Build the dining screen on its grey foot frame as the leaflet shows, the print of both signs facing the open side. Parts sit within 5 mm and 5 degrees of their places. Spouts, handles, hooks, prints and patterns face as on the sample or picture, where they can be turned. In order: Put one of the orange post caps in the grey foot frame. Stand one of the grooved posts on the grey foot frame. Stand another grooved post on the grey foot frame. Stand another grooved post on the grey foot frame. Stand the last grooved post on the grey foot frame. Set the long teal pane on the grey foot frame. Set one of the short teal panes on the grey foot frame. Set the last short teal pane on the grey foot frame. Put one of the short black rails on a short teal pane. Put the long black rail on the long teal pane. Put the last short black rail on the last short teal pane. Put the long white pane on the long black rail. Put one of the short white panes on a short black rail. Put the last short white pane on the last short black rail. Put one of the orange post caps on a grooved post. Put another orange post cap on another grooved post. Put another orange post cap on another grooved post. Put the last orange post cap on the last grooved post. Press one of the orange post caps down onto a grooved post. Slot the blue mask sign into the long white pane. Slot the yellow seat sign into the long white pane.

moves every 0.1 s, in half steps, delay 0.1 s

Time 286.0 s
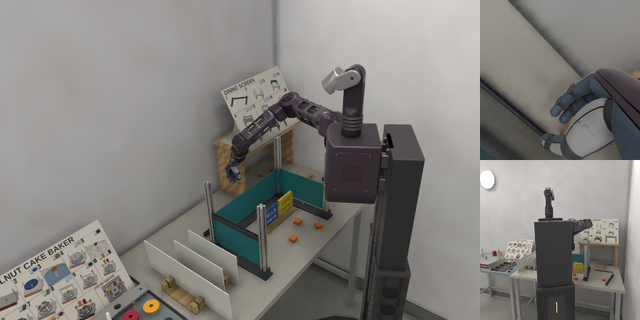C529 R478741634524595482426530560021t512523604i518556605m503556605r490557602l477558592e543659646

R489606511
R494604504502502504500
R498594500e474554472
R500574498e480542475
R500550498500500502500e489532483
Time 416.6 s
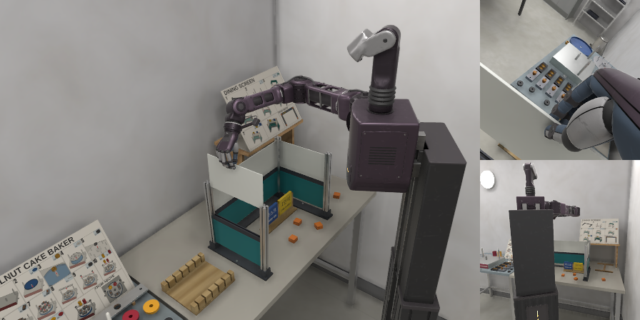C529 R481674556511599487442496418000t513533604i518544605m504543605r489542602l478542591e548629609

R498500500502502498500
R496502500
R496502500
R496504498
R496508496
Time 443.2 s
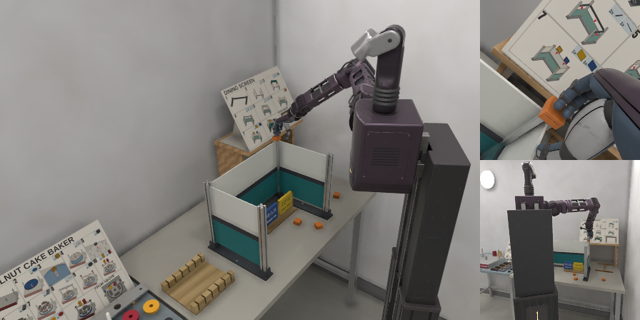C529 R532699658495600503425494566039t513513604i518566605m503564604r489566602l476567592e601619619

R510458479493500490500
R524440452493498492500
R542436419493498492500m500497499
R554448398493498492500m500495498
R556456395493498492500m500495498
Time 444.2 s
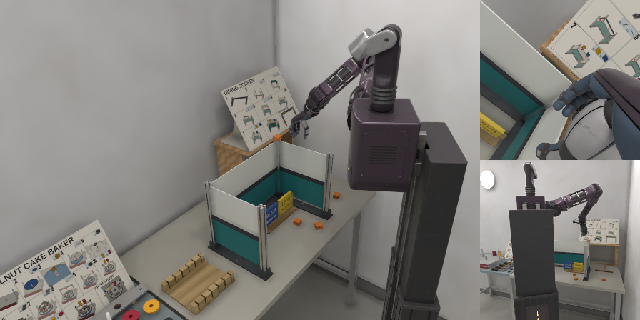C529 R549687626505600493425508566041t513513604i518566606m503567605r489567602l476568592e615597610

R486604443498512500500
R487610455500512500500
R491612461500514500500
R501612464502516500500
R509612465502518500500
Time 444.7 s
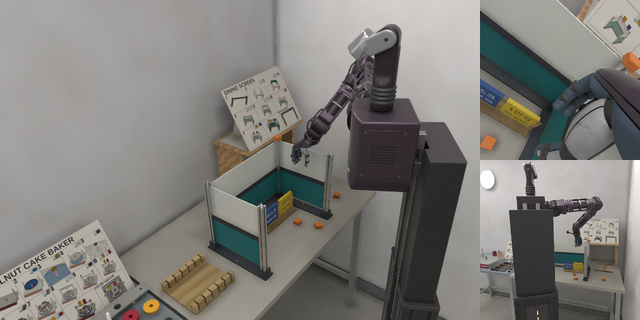C529 R547712612505599491432510573041t513513604i518566606m503567605r489567602l476568592e607619618

R520612468504520502500
R526612472504522502500
R534612475506524502500
R539608479508526501500
R543606481508526501500
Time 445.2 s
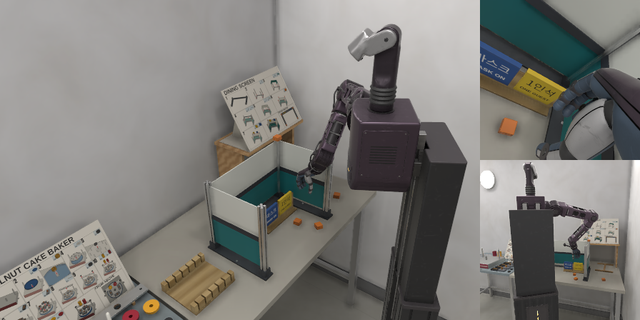C529 R552740605502600493446507584041t513513604i518566606m503567605r489567602l476568592e594642618

R545606481508526501500
R543602481506524502500e479588459
R539594481506522502500
R529570488506516500500
R521546490504512500500
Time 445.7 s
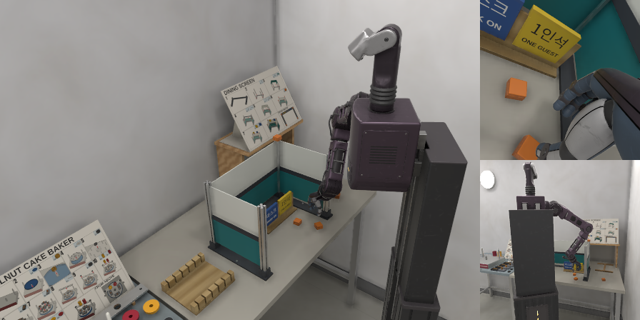C529 R562765601499600498464501593041t513513604i518566606m503567605r489567602l476568592e588664610

R510522495
hold
hold
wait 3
R498498500
hold
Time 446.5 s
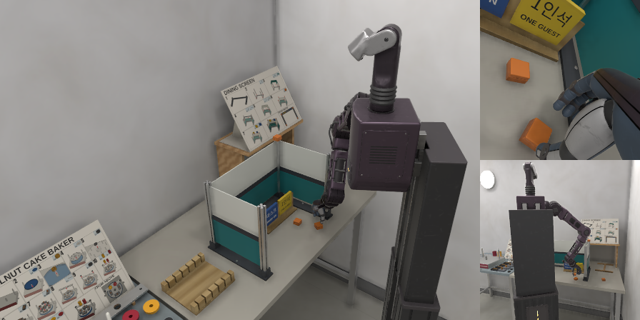C529 R565771600500600500469500595041t513513604i518566606m503567605r489567602l476568592e588669606

hold
hold
R500512498
R498524498
R498536496
R498538496500498500500
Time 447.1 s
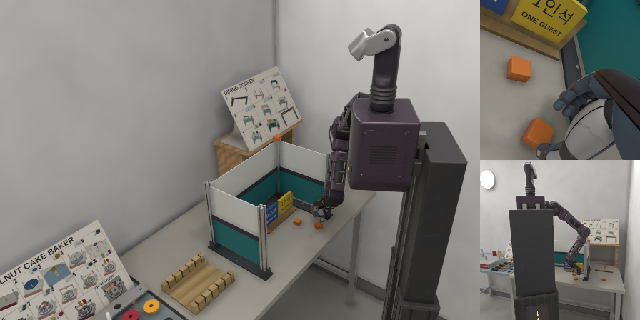C529 R565773600500600500469500595041t513513604i518566606m503567605r489567602l476568592e588671605

R498536496
R498528498
R500516498e507514489
hold
hold
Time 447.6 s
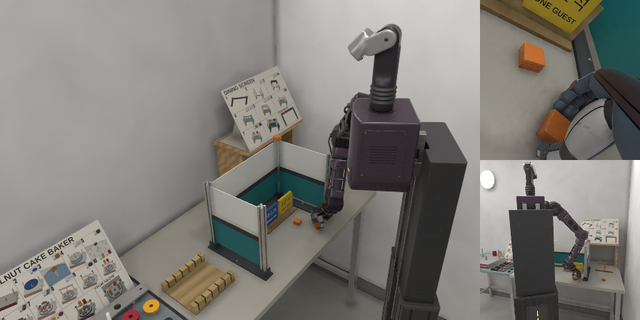C529 R564781600500600500468500595041t513513604i518566606m503567605r489567602l476568592e587676601

hold
hold
Rt500505500i500494499m500495500r500495500l501494500
hold
Ri500494500m500495500l500494500
Rt500504500i500496500m500495500r500496500l500495500
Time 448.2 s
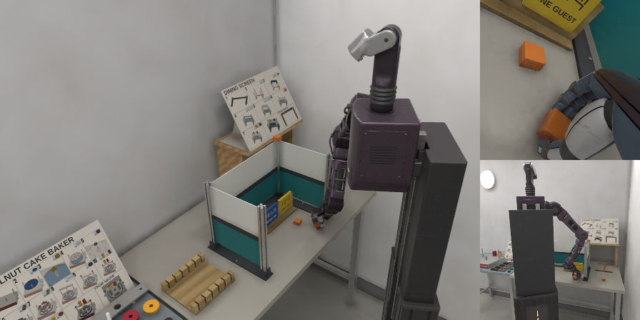C529 R564781600500600500468500595032t513517604i518561605m503562605r489562602l477562592e588677601

Ri500496500m500495500r500496500l500495500
Rt500504500i500495500m500495500r500496500l500495500
Rt500499500i500501500m500495500r500496500l500495500
Rt500505499i500499499m500500499r500495500l500498500
Rt501512498i500496499m500499499l500499500
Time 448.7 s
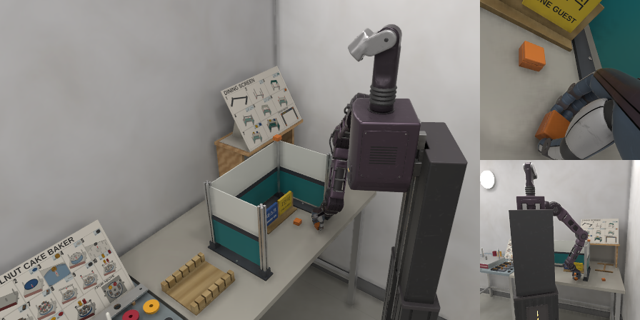C529 R564781600500600500468500595027t513517605i518558605m503557606r489557602l477555592e588677601

Rt501517496i500493498m500498499
Rt501514497m500496499
Rt500514497i500490498m500494499r500498500l500499500
hold
Rl500499500
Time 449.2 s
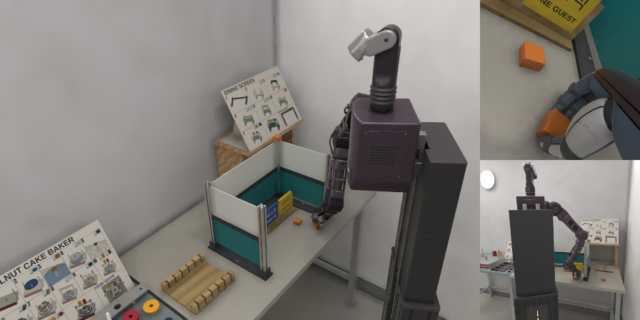C529 R564781600500600500468500595025t513521604i518558605m503558605r489554602l477555592e588677601

Rt501514496i499491498
hold
R500492498
R500482498
R500470498
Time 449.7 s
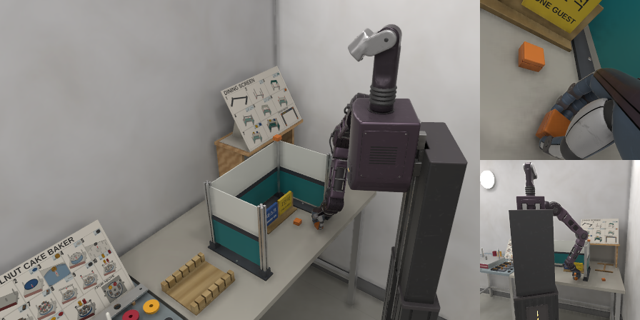C529 R564780600500600500468500595024t513521604i518557605m503558606r489552602l477554592e588676601

R500460500
R500462500
R500472500
R498486498
hold
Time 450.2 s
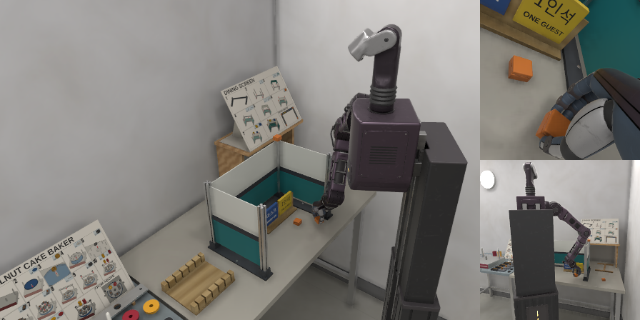C529 R565772600500600500468500595024t513521604i518557605m503558606r489552602l477554592e590671605

hold
R500500498
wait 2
R494488498502498498500
R486474499502494498500
R472452502502488498500
R462432505502482498500
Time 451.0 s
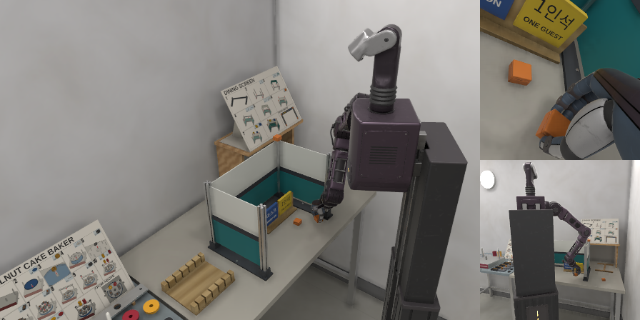C529 R563770600500600501467500594024t513521604i518557605m503558606r489552602l477554592e590669606

R452412508504476496500e495436537
R446402506504474494500
R444398506504474494500
R444400506504474496500
R444400508504474496500
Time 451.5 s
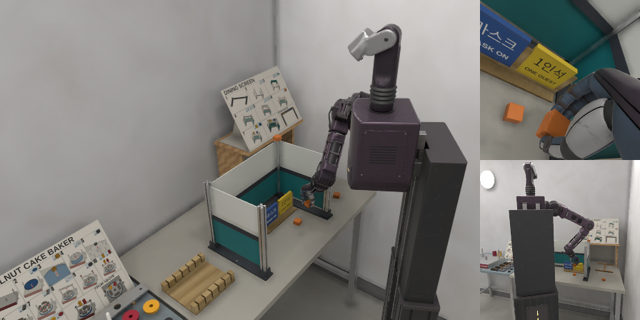C529 R554752602503600503452499588024t513521604i518557605m503558606r489552602l477554592e589655614

R446400506504474496500
R444398506502472494500
R444398506502472494500
R446400506504474494500
R446400506504474496500
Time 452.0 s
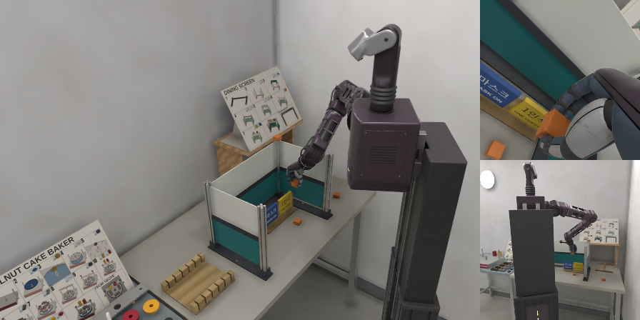C529 R539725605507599507431500573024t513521604i518557605m503558606r489552602l477554592e593639619

R450406506504476496500m501494497
R454416505504478496500
R466438503502484496500
R478458502502488498500
R488480499
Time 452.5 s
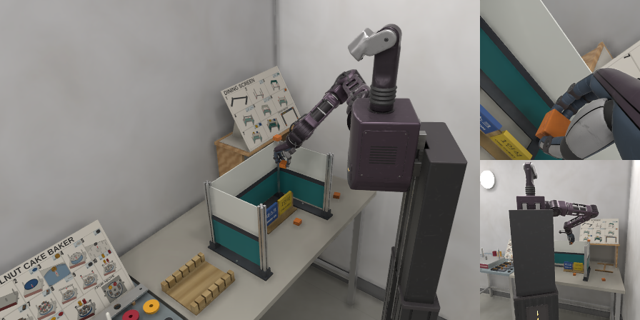C529 R528703607509599512419501559024t513521604i518557605m504558605r489552602l477554592e596630620

hold
hold
hold
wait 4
B500502497
B502507487
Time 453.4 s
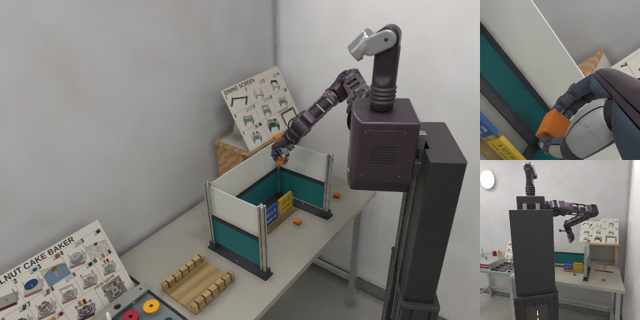C529 R527701607509599512418501557024t513521604i518557605m504558605r489552602l477554592e596629620

R502500496 B504514472
B507522456
B509529444
B510533435
B511536429
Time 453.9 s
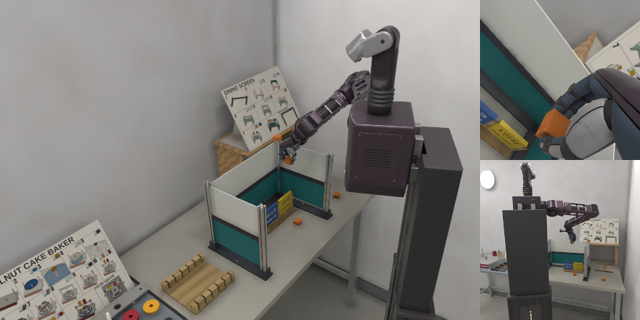C529 R536701607511599511425501566024t513521604i518557605m504558605r489552602l477554592e605630612

B512538424
B513538426
B512536429
B510533435
B508528444
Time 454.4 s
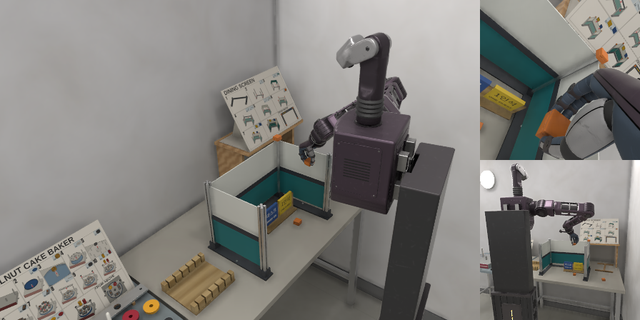C529 R555701602513599508445501583024t513521604i518557605m504558605r489552602l477554592e623629588

Rm500495499 B507522456
B505515470
B502508485
hold
hold
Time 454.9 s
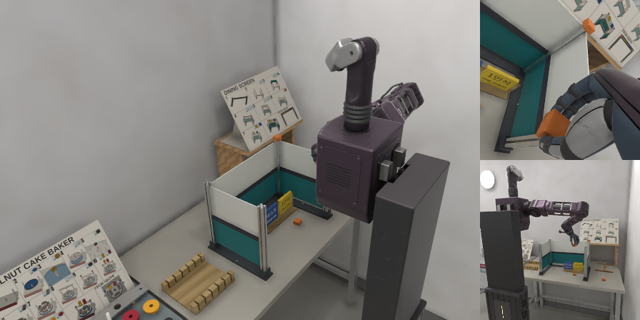C529 R564701597514599506457501590024t513521604i518557605m504558605r489552602l477554592e631629574

hold
hold
hold
R498494504500496498500
R503490514498492498500
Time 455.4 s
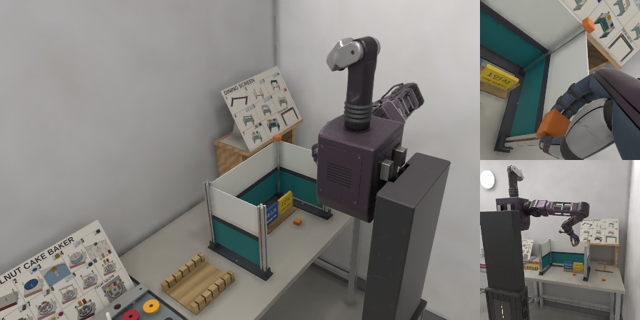C529 R564701597514599506457501590024t513521604i518557605m504558605r489552602l477554592e630629574

R510484529496484494500
R515480543491476493500
R522480554491470491500
R527484562491466491500
R529488564491466491500
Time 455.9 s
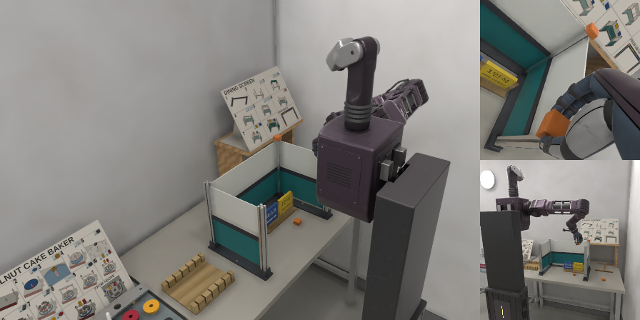C529 R568698605518598503444508583024t513521604i518557605m504558605r489552602l477554592e633625572

R526492558493470492500
R521496543496478494500
R514498527498486494500
R505498512500492496500
hold
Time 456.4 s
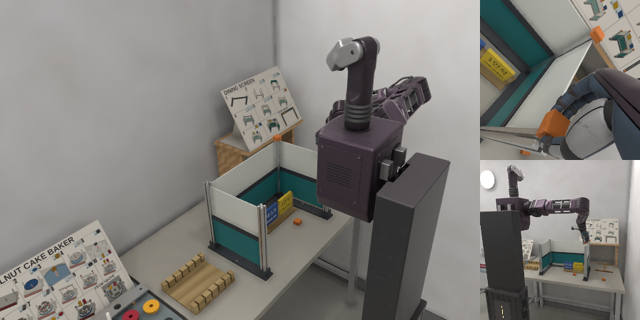C529 R574696618524597502428516568024t513521604i518557605m504558605r489552602l477554592e635623571

hold
hold
R502500496
R506500494502500502500
R507500489502498502500
R509500487502498502500
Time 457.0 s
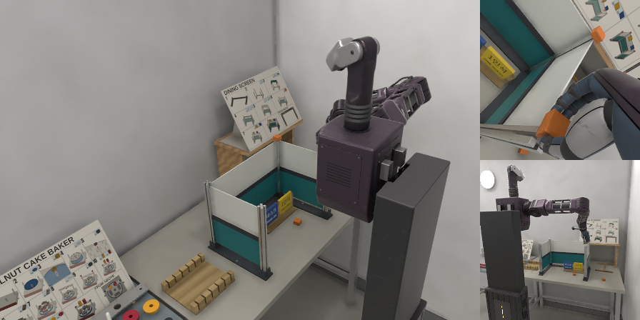C529 R575696618524597503427515567024t513521604i518557605m504558605r489552602l477554592e635623571

R507502489502498502500
R504506494
R500510498
R496512498
R496512498
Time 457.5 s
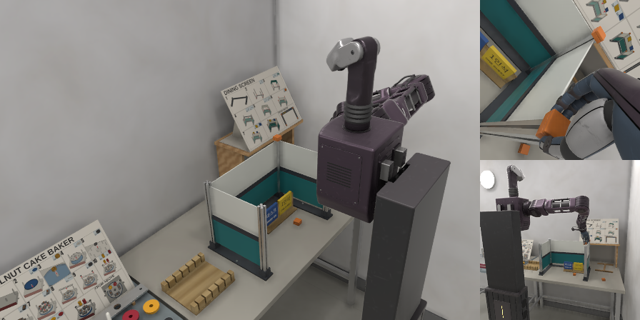C529 R576697617523597505426513566024t513521604i518557605m504558605r489552602l477554592e636621569

R500510498
R504504500
R506502500
R508500499
R508502497501500508500
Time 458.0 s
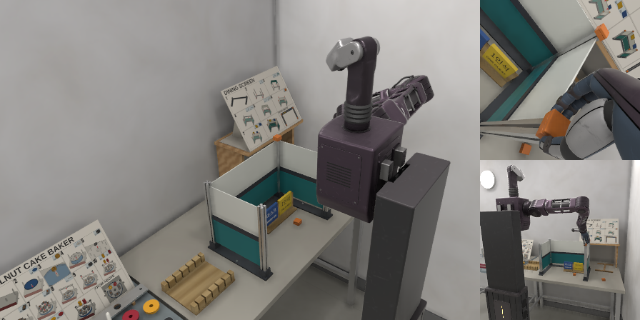C529 R577699617523597505426514566024t513521604i518557605m504558605r489552602l477554592e636622570

R506502500499500516500
R506504498498500522500
R506504498498500522500
R504506498498500522500
R502512498498500522500
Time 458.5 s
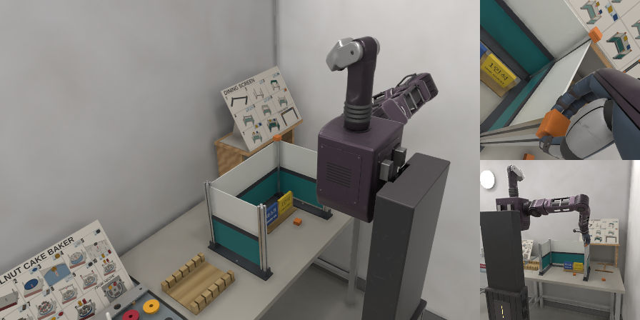C529 R578700617512599504425506566024t513521604i518557605m504558605r489552602l477554592e638619568

R502512498499500518500
R502510498
hold
hold
hold
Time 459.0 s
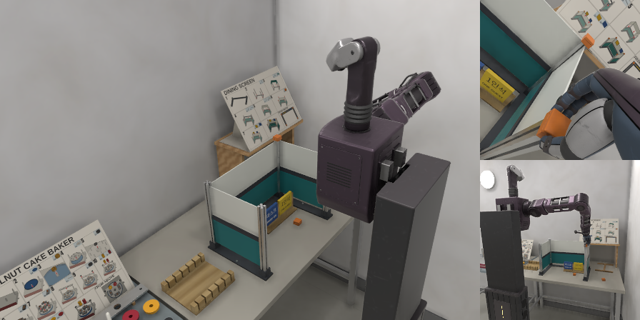C529 R578701617498600504425495566024t513521604i518557605m504558605r489552602l477554592e639618567

R498506498
R496506500
R494506500
hold
R494504498
R492504501
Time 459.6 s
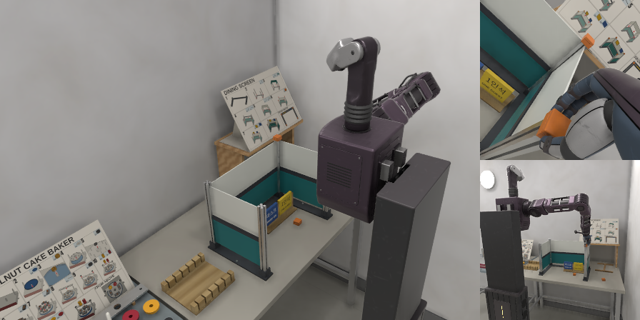C529 R578701617498600504425496566024t513521604i518557605m504558605r489552602l477554592e639619567

R490502501
R490502501
R490502501
hold
R492500501
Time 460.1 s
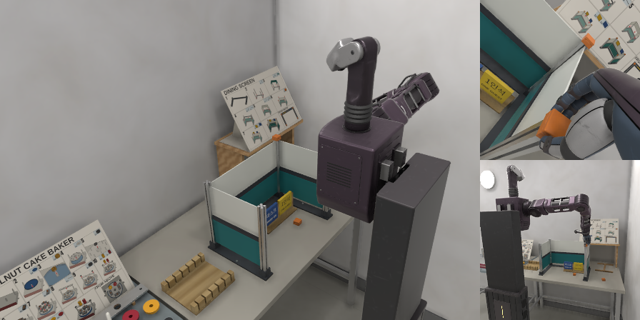C529 R577701618498600504425496566024t513521604i518557605m504558605r489552602l477554592e638619568

hold
R492500501
hold
hold
hold
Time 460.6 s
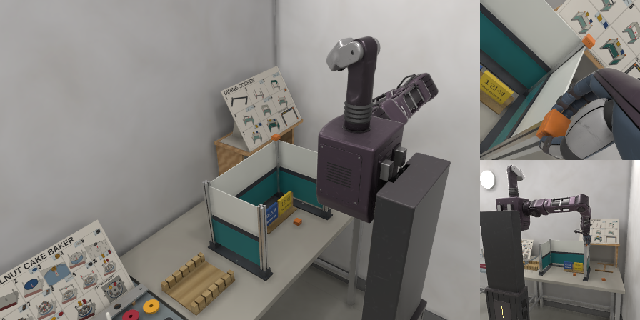C529 R576701618498600504425496566024t513521604i518557606m504558605r489552602l477554592e638620568

hold
Rt501510498i500492498m500496499
Rt500504499i500497499m500498499
Rt500499500i500501500m500501500r500501500l500501500
Rt500497500i500503500m500503500r500503500l500503500
Rt500496500i500505500m500505500r500506500l500506500
Rt500493500i500507500m500507500r500509500l500511500
Rt500495500i500505500m500504500r500510500l500510500
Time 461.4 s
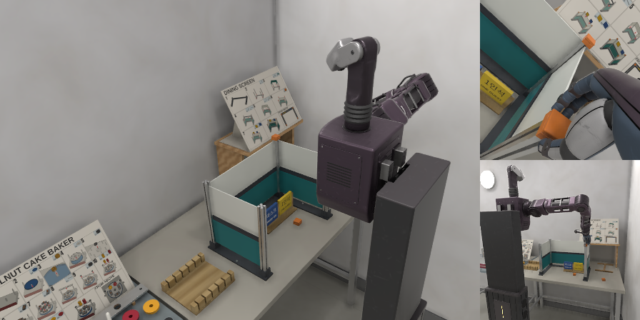C529 R576701619498600504425496566032t513517604i518562606m503562605r489556602l477558592e638620568

Rt500498500m500502500l500507500
Rr500504500
hold
hold
R498490496
R500478496
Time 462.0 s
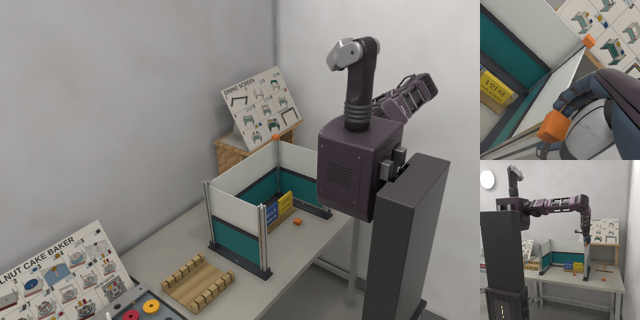C529 R576701619498600504425496566039t513513604i518565606m503565605r489565602l477567592e638620568

R513466487498500498500
R527466480494500498500
R530486478494500498500
R521508482496500498500
R509520491
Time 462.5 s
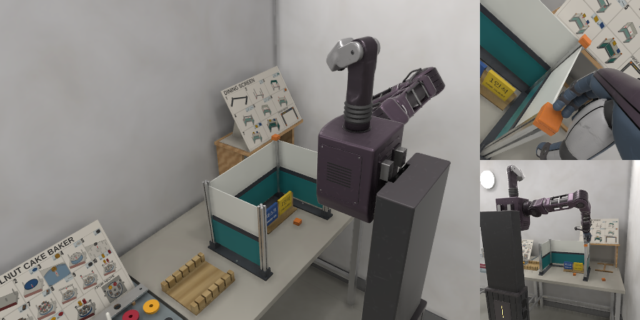C529 R581696615499600501425499566039t513514604i518565606m503565605r489565602l477567592e640614565

R502524496
R498526496
R498528496
R500526498
R500528498
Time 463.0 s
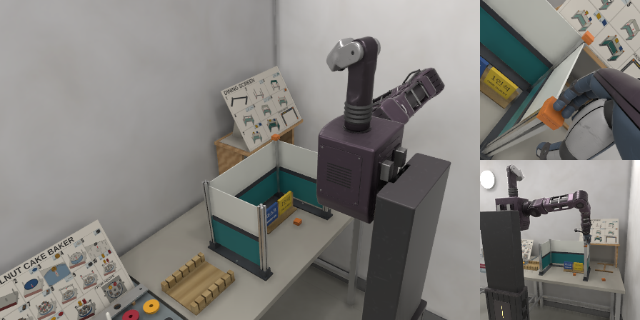C529 R581699615498600502425497566039t513514604i518565605m503564605r489565602l477567592e640615565

Rm500502501
R500528500
hold
R502528498
Ri500499501
R502522498t500499500i500501501m500504502r500501500l500501500
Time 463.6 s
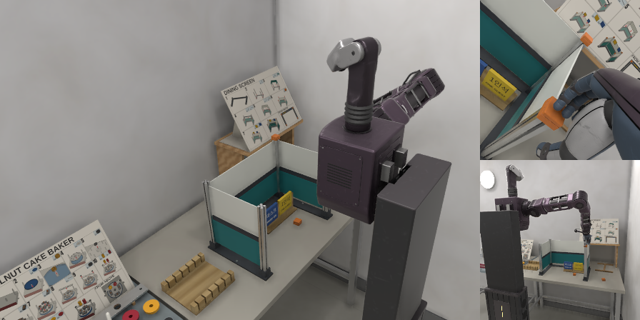C529 R581699615497600503425496566039t513514604i518565605m503564604r489565602l477567592e640615565

R500510498
R492490497m500504502l500501500
R473468494m500504502
R441458488498498496500
R410470479m500499499
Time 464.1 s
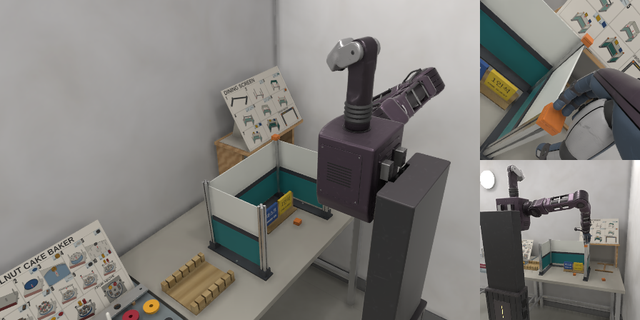C529 R579695615499600500425499566042t513513604i518566606m503569607r489566602l477568592e640614565

R392496476500498500500m500497498
R390522478500496500500
R402550483
R425576488500496500500
R447596490
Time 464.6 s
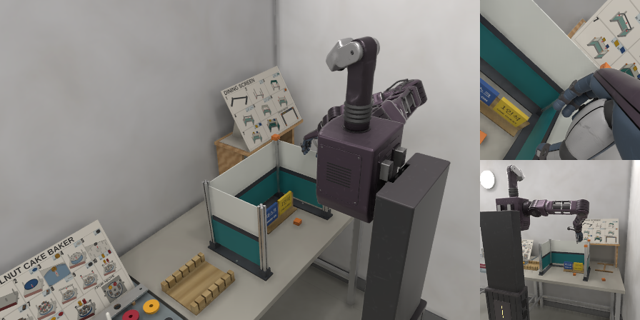C529 R555699610500600500423500564041t513513604i518566606m503566605r489566602l477568592e632626573

R461606489500496500500
R469610490
R473610492502496500500e453566510
R477610494e452566506
R479602494
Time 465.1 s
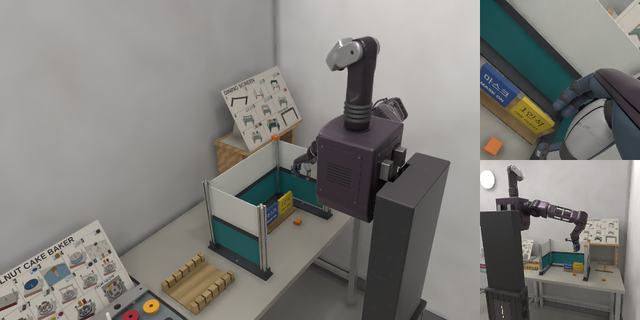C529 R547725609500600500421500562041t513513604i518566606m503566605r489566602l477568592e620643578

R484582495500498500500
R488554497
R494530496
hold
R500502498
